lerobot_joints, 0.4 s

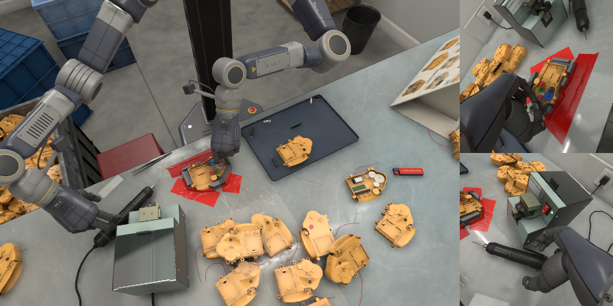R joints 49 68 -36 38 68 -93 -48, 562 -435 82, -23 20 -95, 85 51 -10, 60, tips 15 10 124, 23 84 125, 6 85 125, -10 40 66, -21 39 60. L joints 2 62 -79 86 33 -78 55, 471 -110 43, -5 3 -100, -91 42 5, 6, tips 18 -32 107, 18 -61 109, 6 -45 62, -11 -42 56, -22 -41 51. Torso joints 490. Base. Camera 883 -178 738, -50 11 -86, 28 96 -4
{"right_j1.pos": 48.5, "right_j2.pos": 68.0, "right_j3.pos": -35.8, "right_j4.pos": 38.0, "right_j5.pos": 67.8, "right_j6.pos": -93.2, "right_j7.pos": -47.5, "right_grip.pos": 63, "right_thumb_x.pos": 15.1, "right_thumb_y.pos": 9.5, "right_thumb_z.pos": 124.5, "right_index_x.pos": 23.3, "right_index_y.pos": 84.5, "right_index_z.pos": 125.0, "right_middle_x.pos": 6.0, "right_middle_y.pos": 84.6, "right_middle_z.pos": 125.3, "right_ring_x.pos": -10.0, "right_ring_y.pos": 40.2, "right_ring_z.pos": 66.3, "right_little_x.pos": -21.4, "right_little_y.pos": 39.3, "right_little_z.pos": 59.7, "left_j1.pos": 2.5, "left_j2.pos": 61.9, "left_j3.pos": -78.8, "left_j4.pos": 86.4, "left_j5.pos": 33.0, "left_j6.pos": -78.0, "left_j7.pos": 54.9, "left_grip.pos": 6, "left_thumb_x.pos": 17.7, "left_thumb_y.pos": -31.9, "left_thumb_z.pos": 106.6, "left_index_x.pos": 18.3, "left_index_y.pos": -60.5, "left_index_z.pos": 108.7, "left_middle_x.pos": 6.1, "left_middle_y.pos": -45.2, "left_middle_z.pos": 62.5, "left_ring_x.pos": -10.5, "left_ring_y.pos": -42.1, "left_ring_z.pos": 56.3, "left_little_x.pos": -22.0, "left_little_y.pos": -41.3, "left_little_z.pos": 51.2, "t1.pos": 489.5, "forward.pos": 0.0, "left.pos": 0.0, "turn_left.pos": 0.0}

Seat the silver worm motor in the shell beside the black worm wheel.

{"right_j1.pos": 48.5, "right_j2.pos": 68.0, "right_j3.pos": -35.9, "right_j4.pos": 38.0, "right_j5.pos": 67.8, "right_j6.pos": -93.2, "right_j7.pos": -47.5, "right_grip.pos": 63, "right_thumb_x.pos": 15.3, "right_thumb_y.pos": 9.7, "right_thumb_z.pos": 124.5, "right_index_x.pos": 23.7, "right_index_y.pos": 85.3, "right_index_z.pos": 124.6, "right_middle_x.pos": 6.0, "right_middle_y.pos": 84.8, "right_middle_z.pos": 125.3, "right_ring_x.pos": -10.0, "right_ring_y.pos": 40.3, "right_ring_z.pos": 66.3, "right_little_x.pos": -21.0, "right_little_y.pos": 39.6, "right_little_z.pos": 59.5, "left_j1.pos": -11.2, "left_j2.pos": 64.5, "left_j3.pos": -75.3, "left_j4.pos": 74.2, "left_j5.pos": 28.4, "left_j6.pos": -85.3, "left_j7.pos": 72.2, "left_grip.pos": 0, "left_thumb_x.pos": 18.0, "left_thumb_y.pos": -36.3, "left_thumb_z.pos": 104.4, "left_index_x.pos": 19.2, "left_index_y.pos": -54.8, "left_index_z.pos": 105.9, "left_middle_x.pos": 6.1, "left_middle_y.pos": -44.9, "left_middle_z.pos": 62.7, "left_ring_x.pos": -10.7, "left_ring_y.pos": -42.4, "left_ring_z.pos": 56.1, "left_little_x.pos": -21.3, "left_little_y.pos": -40.5, "left_little_z.pos": 51.8, "t1.pos": 489.8, "forward.pos": 0.0, "left.pos": 0.0, "turn_left.pos": 0.0}
